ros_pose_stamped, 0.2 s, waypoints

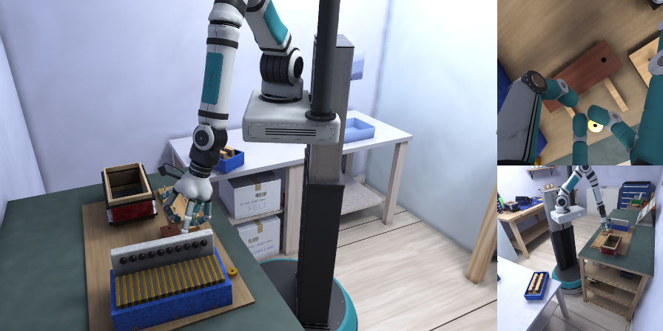R 307 405 921, 32 18 -93, -81 -46 -36, 18, tips 0 -17 133, 112 -37 129, 10 14 133, -10 14 133, -113 -37 129. Base. Camera 36 1231 1510, 10 -89 -44, -99 -10 -1
pose: {position: {x: 0.3072, y: 0.4055, z: 0.9206}, orientation: {x: -0.849, y: 0.495, z: -0.094, w: 0.159}}
gripper: {position: 0.0178}
thumb: {thumb_x: 0.0000, thumb_y: -0.0166, thumb_z: 0.1330}
index: {index_x: 0.1125, index_y: -0.0368, index_z: 0.1294}
middle: {middle_x: 0.0100, middle_y: 0.0138, middle_z: 0.1326}
ring: {ring_x: -0.0101, ring_y: 0.0137, ring_z: 0.1328}
little: {little_x: -0.1129, little_y: -0.0368, little_z: 0.1291}
base: {forward: 0.0000, left: 0.0000, turn_left: 0.000}

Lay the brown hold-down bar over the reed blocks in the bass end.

pose: {position: {x: 0.3096, y: 0.4069, z: 0.9197}, orientation: {x: -0.853, y: 0.497, z: -0.083, w: 0.139}}
gripper: {position: 0.0180}
thumb: {thumb_x: 0.0000, thumb_y: -0.0167, thumb_z: 0.1330}
index: {index_x: 0.1126, index_y: -0.0369, index_z: 0.1298}
middle: {middle_x: 0.0100, middle_y: 0.0138, middle_z: 0.1325}
ring: {ring_x: -0.0110, ring_y: 0.0138, ring_z: 0.1329}
little: {little_x: -0.1123, little_y: -0.0369, little_z: 0.1290}
